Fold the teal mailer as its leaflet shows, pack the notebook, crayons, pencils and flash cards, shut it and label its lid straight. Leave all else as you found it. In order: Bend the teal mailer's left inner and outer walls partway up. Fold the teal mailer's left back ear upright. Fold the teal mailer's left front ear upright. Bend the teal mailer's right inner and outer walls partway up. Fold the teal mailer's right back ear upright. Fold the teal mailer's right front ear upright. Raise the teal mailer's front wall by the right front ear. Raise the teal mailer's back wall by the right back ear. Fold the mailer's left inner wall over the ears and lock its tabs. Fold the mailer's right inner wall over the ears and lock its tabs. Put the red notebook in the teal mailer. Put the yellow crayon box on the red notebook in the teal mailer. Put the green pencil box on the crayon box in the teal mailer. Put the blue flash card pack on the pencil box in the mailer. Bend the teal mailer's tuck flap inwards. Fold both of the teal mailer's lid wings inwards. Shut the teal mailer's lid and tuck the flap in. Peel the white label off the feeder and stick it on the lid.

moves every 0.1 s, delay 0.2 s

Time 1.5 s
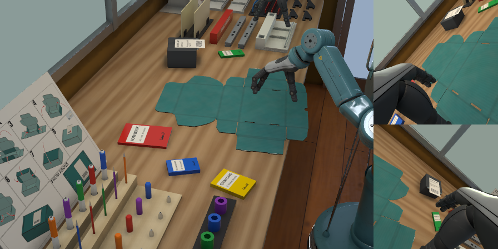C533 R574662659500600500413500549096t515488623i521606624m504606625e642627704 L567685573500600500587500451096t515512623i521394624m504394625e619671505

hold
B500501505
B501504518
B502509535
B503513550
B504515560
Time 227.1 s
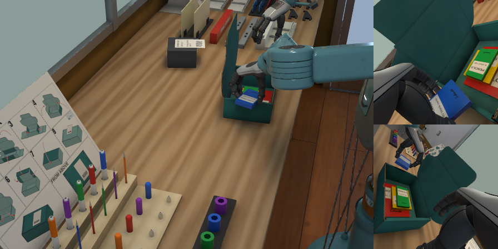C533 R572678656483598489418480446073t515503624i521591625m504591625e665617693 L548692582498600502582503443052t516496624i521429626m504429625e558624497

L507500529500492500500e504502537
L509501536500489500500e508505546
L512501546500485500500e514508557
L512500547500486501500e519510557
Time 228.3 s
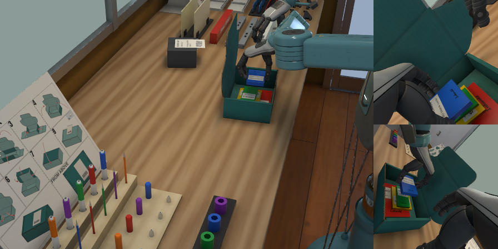C533 R572678657483598489418480446073t515503624i521591625m504591625e665616693 L556692615497600501597503475052t516496624i521429626m504429625e567633537

L496515502e504517500
L496522503500500500500t500487500e507523501
L496524503e509525501
L497523501e509524500
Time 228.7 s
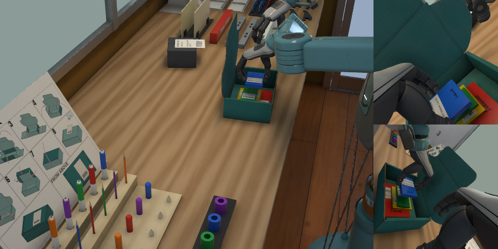C533 R572678657483598489418480446073t515503624i521591625m504591625e665616693 L555696616497600501597503475052t516496624i521429626m504429625e568636537

L499518500e507520499
L500513500e506515499
L500507500e504509500
L500503500e501503500
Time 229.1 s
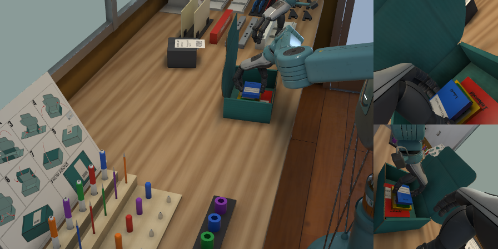C533 R572678657483598489418480446073t515503624i521591625m504591625e665616693 L554705616497600501597503475052t516496624i521429626m504429625e572646537

hold
hold
Lt501489500i500508498
Lt500495500i500503499m500501500
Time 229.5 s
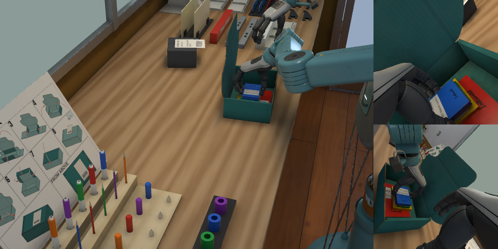C533 R572678656483598489418480446073t515503624i521591625m504591625e665616693 L554706617497600501597503475052t515496624i521429626m504429625e573648537

Lt500501500i500499500m500499500
hold
Lt500501500i500498500m500498500
Lt500502500i500498500m500497500
Lt500504500i500496500m500496500
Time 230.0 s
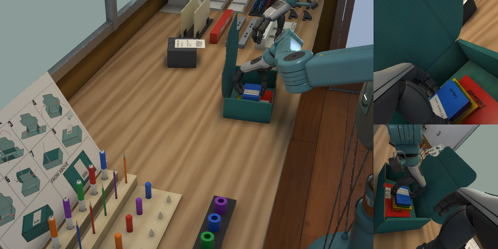C533 R572678657483598489418480446073t515503624i521591625m504591625e665616693 L554707617497600501597503475055t515498624i521428626m504428625e573648537

Lt500507500i500487500m500486500
Lt500504500i500485500m500486500
Lt500499500
Lt500496500
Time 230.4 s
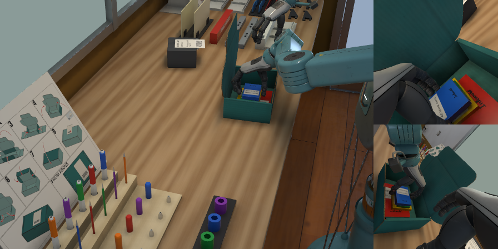C533 R572678657483598489418480446073t515503624i521591625m504591625e665616693 L554707616497600501597503475069t515503624i521419626m504419625e573648537

Lt500495500m500498500
Lt500495500m500498500
Lt500496500
Lm501498500
Rt500501500i500498500m500499500
Rt500506500i500493500m500493500 L500496500
Rt500511500i500488500m500488500 L501492500
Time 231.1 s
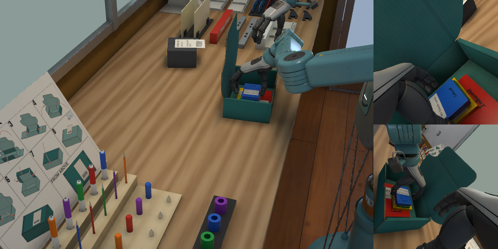C533 R572678657483598489418480446073t515503624i521591625m504591625e665616693 L554707616497600501597503475071t516496624i521411626m504411625e573648537

R500500499500501500500t500511500i500488500m500488500 L503483499
R499499499500501501500t500510500i500495500m500495500 L505475499m499500500
R497495496500503503500t500503500i500496500m500496500 L506471498500501501500
R495491492500507505500t500503500 L507473497500503501500
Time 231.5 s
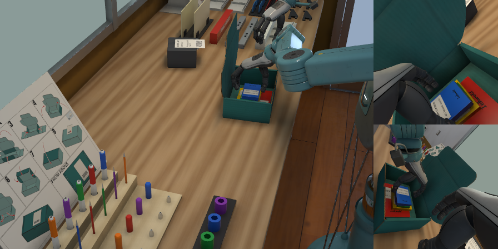C533 R572678656483598489418479447051t515513625i521579625m504579625e665616693 L555702616497600501597503475071t516496624i521411626m505410625e572647537

R493488487499510506500t500500499m500499500 L506480495499508502500m500501500
R492485484498511508500t500499500m500499500 L504489493499512504500e490491487
R491483482498512509500t500501500i500499500 L503495491499515506500e489492482
R491483481498513509500t500506500i500496500m500498500e499510500 L502498490499517506500e490494479
